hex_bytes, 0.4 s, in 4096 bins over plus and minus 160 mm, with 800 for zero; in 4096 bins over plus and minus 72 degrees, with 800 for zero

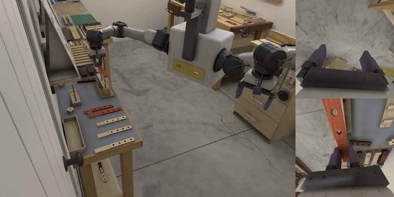R -296 630 1230, 0 100 -1, -89 0 -46, 23. L 402 468 654, 0 100 0, -76 0 65, 94. Base. Camera 784, 1 59 81, 100 -2 0

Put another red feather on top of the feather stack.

7817DC8658017F6832FFF800800800800800800000800800800
